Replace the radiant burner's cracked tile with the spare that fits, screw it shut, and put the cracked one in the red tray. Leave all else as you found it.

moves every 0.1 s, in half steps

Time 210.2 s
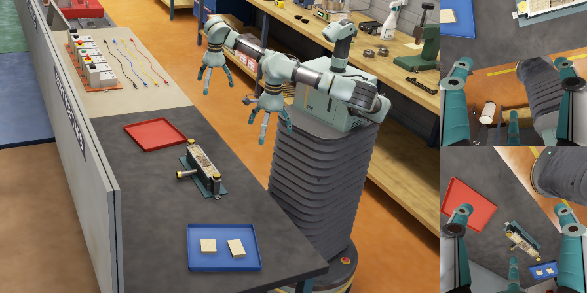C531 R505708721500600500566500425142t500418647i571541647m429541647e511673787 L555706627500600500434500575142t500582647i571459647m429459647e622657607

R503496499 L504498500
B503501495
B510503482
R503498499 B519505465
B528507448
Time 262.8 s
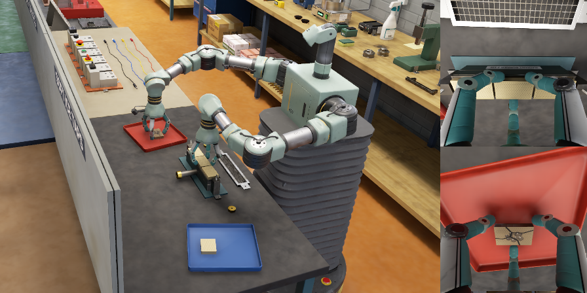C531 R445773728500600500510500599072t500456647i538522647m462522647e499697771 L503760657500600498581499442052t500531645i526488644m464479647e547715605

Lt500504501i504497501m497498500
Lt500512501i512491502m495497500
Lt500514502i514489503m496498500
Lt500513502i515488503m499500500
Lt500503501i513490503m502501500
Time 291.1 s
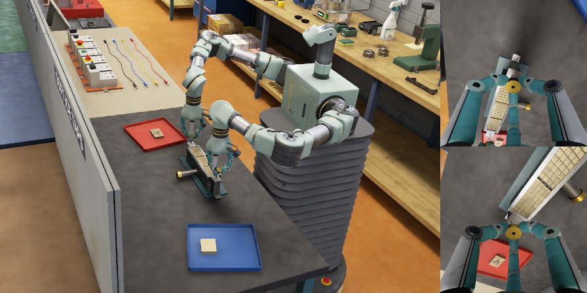C531 R487750686500600500414500450020t500482645i516509645m484510645e500675754 L514750626500600500471500404021t500517645i516491645m484490646e566695579

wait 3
R502500501 L502498501
R502502501 L502500501
R502504501 L502502501
R503504502 L502504501
R503504502 L503506502
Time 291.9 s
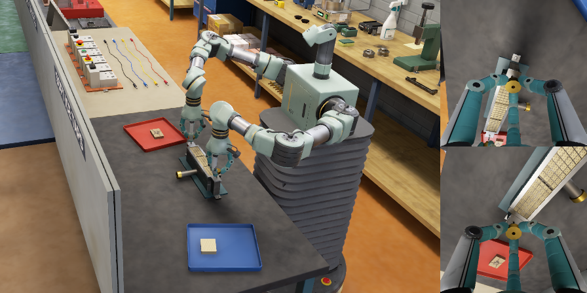C531 R487751686500600500413500450020t500482645i516509645m484510645e500675754 L514751625500600500471500404021t500517645i516491645m484490646e566695579

R503506502 L503506502
R502506501 L503506502
R503506499 L502506501
R502504501
hold
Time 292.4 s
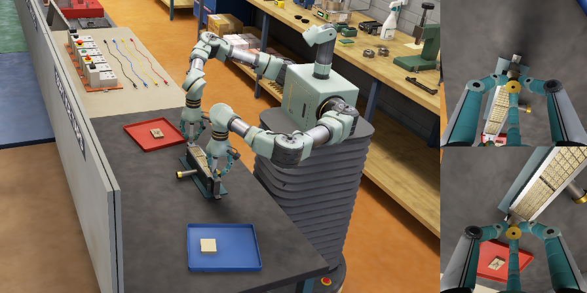C531 R487753686500600500413500450020t500482645i516509645m484510645e500676753 L514753626500600500471500404021t500517645i516491645m484490645e566697579

hold
hold
R503500502 L502500501
R503504502 L502504501
R503508502 L502506501
R502508501 L502508501
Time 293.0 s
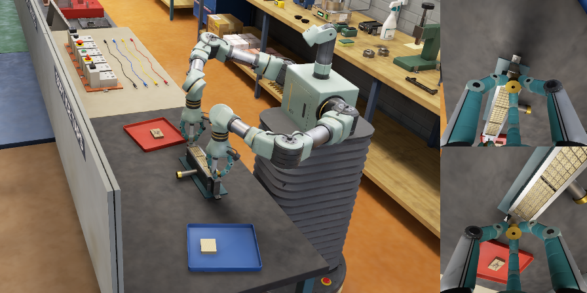C531 R487754686500600500413500450020t500482645i516509645m484510645e499677753 L514754626500600500471500404021t500517645i516491645m484490645e566697579

R502508501 L502508501
R502506501500506500500 L503508502500506500500
R502504501500546500500 L503504502500544500500i470516480m529518478
R502500501500590500500 L502500501500586500500
R503498502502624501500 L502496501500618500500
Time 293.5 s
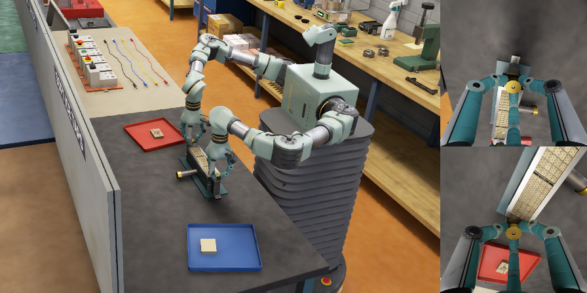C531 R487756686500600500404500471020t500482645i516509645m485510645e499679753 L514756626500600500451500413021t500517645i516490645m483491646e566697579

R503498502502634501500 L502496501500630500500
R502498501500638500500i470484478m528482479 L502496501500632500500
R502498501500638500500 L503496502500632500500
R501498503500638500500 L503496502500632500500
R502498504500638500500 L503496502500632500500i472517480m531517478
